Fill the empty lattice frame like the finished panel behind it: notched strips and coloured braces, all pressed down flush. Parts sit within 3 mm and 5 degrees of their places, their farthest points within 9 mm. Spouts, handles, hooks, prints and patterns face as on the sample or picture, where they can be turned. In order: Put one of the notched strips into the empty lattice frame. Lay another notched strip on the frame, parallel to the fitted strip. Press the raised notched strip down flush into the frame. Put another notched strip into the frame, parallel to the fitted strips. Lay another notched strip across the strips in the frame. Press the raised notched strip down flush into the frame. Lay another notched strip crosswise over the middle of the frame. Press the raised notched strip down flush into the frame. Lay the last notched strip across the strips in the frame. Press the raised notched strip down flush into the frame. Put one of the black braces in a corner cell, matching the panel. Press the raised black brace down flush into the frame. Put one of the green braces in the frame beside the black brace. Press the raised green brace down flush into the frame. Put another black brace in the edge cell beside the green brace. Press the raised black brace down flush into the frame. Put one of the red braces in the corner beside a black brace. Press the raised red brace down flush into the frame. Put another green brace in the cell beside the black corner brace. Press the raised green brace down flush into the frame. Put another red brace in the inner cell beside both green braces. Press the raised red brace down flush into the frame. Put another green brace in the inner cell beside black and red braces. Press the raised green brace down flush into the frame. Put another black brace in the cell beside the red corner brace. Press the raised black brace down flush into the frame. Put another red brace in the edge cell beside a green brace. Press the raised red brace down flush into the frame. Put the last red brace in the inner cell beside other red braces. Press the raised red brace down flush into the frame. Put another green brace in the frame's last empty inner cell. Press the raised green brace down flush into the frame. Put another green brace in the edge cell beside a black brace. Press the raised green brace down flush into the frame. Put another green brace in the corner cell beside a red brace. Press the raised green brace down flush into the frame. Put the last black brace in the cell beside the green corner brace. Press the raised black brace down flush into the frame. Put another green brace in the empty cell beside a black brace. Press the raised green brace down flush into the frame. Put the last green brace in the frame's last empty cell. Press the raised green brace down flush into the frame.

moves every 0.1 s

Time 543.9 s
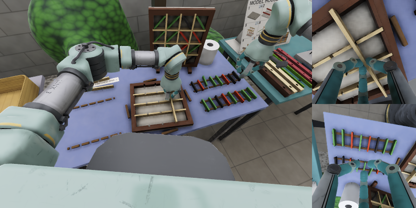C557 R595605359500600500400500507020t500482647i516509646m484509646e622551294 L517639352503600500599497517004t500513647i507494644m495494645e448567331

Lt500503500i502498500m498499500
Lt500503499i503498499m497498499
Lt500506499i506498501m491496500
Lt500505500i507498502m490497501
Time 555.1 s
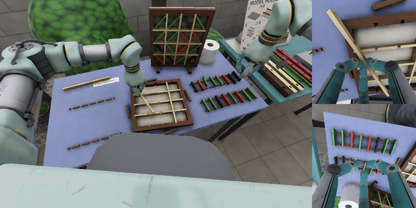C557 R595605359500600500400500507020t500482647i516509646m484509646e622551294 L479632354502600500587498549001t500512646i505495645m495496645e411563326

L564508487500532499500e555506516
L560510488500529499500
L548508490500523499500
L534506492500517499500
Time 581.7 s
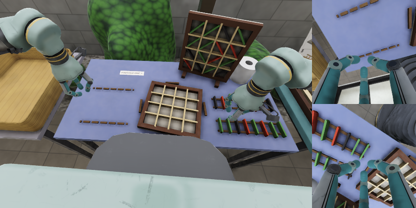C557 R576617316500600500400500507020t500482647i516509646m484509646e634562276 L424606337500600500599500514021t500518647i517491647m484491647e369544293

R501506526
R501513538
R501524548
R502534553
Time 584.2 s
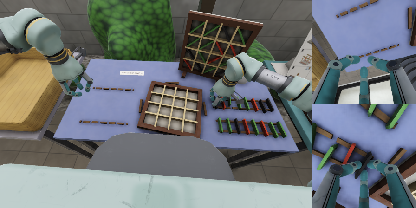C557 R577644348500600501400500506014t500486647i513508647m487508647e619576292 L424606337500600500599500514021t500518647i517491647m484491647e369544293

Rt500506500i495497500m505497500
Rt500501499i494497499m506497499
Rt500500499i499499499m505496499
Rm504497499
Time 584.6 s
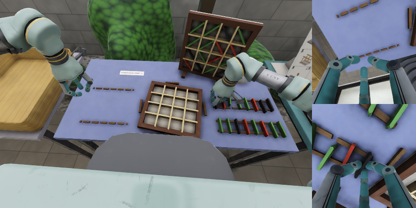C557 R577644348500600501400500506009t500486647i510507647m491506647e619576292 L424606337500600500599500514021t500518647i517491647m484491647e369544293

Rt500514494i488492493m511492493
Rt500524487i476485483m522486483
Rt500530481i469481474m529481473
Ri474481476
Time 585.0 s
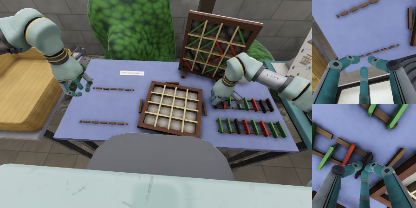C557 R577644348500600501400500506002t500489646i505506645m494506645e619576292 L424606337500600500599500514021t500518647i517491647m484491647e369544293

Rt500527482i473481475m528481473
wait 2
R500493499
R500485499
R500474499
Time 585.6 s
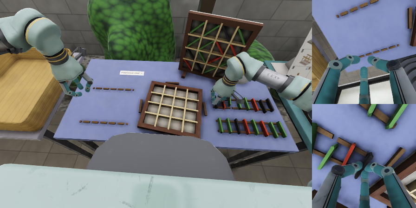C557 R576643348500600501400500506002t500489646i505506644m495506645e619575292 L424606337500600500599500514021t500518647i517491647m484491647e369544293

R499468498500498500500
R495469494500492500500
R491476490500484500500
R485485484500475500500
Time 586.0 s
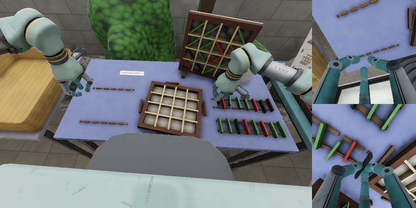C557 R575633347500600501400500499002t500489646i505506644m495506645e621570293 L424606337500600500599500514021t500518647i517491647m484491647e369544293

R481493480499468500500
R478497477499463500500
R477498476500461500500
R476499476500460500500
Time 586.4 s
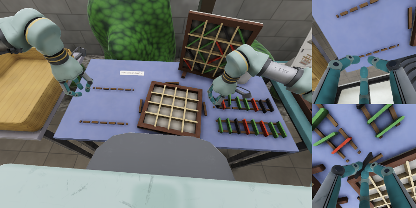C557 R569632341500600500408500462002t500489646i505506644m495506645e621568293 L424606337500600500599500514021t500518647i517491647m484491647e369544293

R476499476500460500500
R476499477500460500500
R477499476500461500500
R477499476500461500500
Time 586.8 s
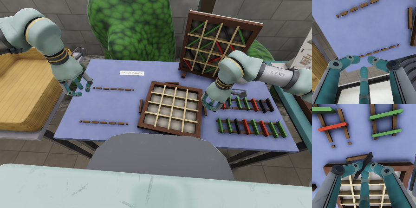C557 R561632333500600500434500425002t500489646i505506644m495506645e620566295 L424606337500600500599500514021t500518647i517491647m484491647e370544293

R477498476500461501500
R476499476500460501500
R477499476500460500500
R477499476500460500500
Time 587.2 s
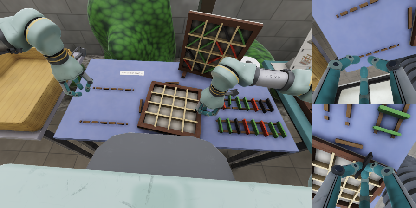C557 R553632326500600501473500404002t500489646i505506644m495506645e617565298 L424606337500600500599500514021t500518647i517491647m484491647e370544293

R477499476500460500500
R476501476500461500500
R476503476500461500500e484494516
R477505477500462500500
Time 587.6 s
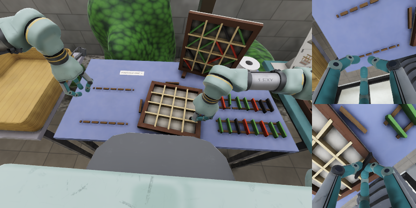C557 R545633318500600501518501402002t500489646i505506644m495506645e613563302 L424606337500600500599500514021t500518647i517491647m484491647e370544293

R479506478500464500500
R484505483500472501500
R489504487499480501500
R494502493500489501500
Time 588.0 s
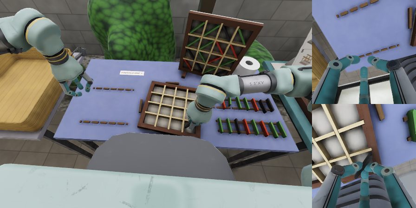C557 R539635313499600500551501414002t500489646i505506644m495506645e608562306 L425606337500600500599500514021t500518647i517491647m484491647e370544293

hold
R500499498500498500500
hold
hold
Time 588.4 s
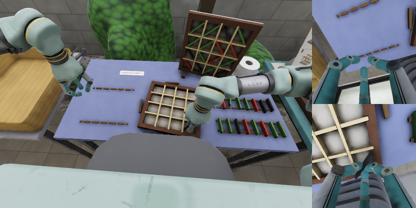C557 R538635312499600500555500416002t500489646i505506644m495506645e607562307 L424606337500600500599500514021t500518647i517491647m484491647e370544293

hold
R501503499502500500500
R502506498503500501500
R502508498
R502507499
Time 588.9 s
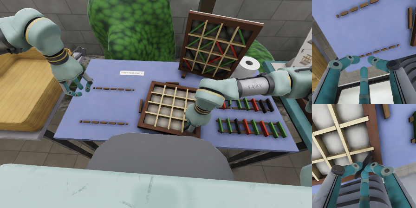C557 R539637312499600502555502416002t500489646i505506644m495506645e608563306 L425606337500600500599500514021t500518647i517491647m484491647e370544293

R501506499501500500500
R501506499
R500506499
R500506499
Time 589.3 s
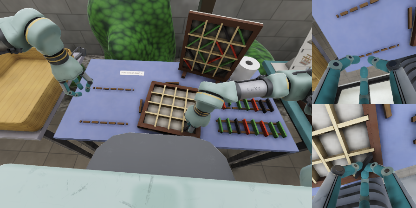C557 R539639312499600503555503417002t500489646i505506644m495506645e608565306 L424606337500600500599500514021t500518647i517491647m484491647e370544293

hold
R501503499
Rm528481474
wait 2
R501501499
R501500499t500521488i479485483m522485482
R501499499t500507497i492494495m508494495
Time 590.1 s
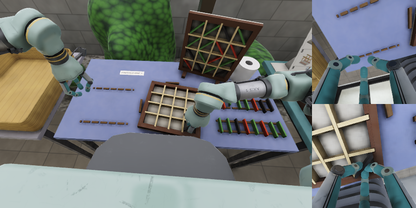C557 R539639312499600503555503417002t500489646i505506645m494506645e608565306 L425606337500600500599500514021t500518647i517491647m484491647e370544293

Rt500499500i501500500m499500500
Rt500498500i502501500m498501500
R501500499t500497499i503501499m498501499
Rt500497499i503501499m497501499
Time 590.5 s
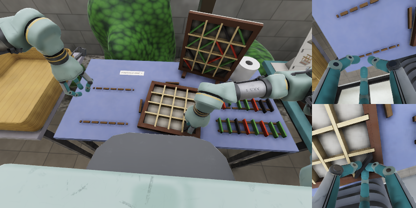C557 R539639312499600503555503417008t500486646i507508645m492508646e608565306 L424606337500600500599500514021t500518647i517491647m484491647e370544293

Rt500493500i509503501m491503500
Ri511503502m490503501
Rt500497501i508502502m493502501
Ri504500501
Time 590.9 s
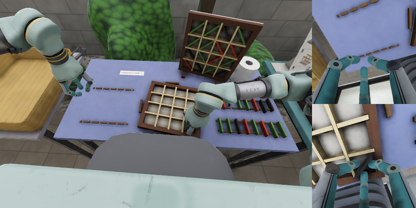C557 R539639312499600503555503417024t500480647i517510646m483510646e608565306 L424606337500600500599500514021t500518647i517491647m484491647e370544293

R501498499
R501495499
R501492498
R501488498
R501487499
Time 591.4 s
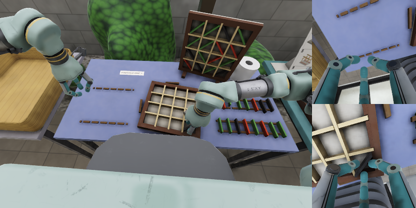C557 R539638312499600503555503417024t500480647i517510646m483510646e608564306 L424606337500600500599500514021t500518647i517491647m484491647e370544293

R499488502
R497491504500501500500
R495496506500502500500
R495500507499503500500
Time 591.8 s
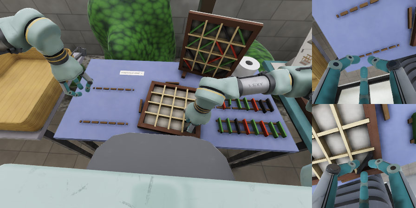C557 R538635313499600503554503416024t500480647i517510646m483510646e607562307 L424606337500600500599500514021t500518647i517491647m484491647e370544293

R497505505
R499509502
R500511500
R500513498
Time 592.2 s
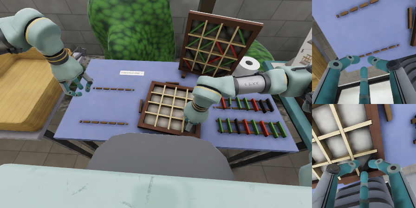C557 R537636314499600502553502415023t500480647i517510646m484510646e606564308 L424606337500600500599500514021t500518647i517491647m484491647e370544293

R500514499i500500501m499500501
R501515499
R501514499m498500502
R501511499
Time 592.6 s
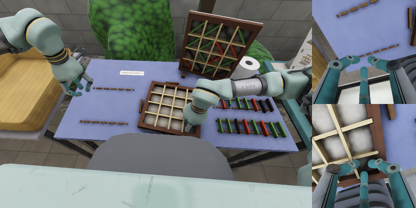C557 R537640315499600502553502415022t500480647i517509646m484510645e606566308 L425606337500600500599500514021t500518647i517491647m484491647e370544293

Ri501501502
Rm498500502
Rm497501503
Ri501502503
hold
Ri501503503
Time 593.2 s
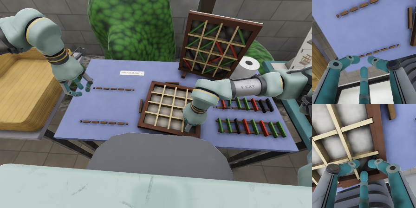C557 R537640315499600502553502415022t500480647i516509646m484510646e606566308 L425606337500600500599500514021t500518647i517491647m484491647e370544294

R501505499m496501503
R501499499i502503502
R502490499500499500500
R505479499501496500500i503503502
R514474499501490500500t500501500i500499500m499500501
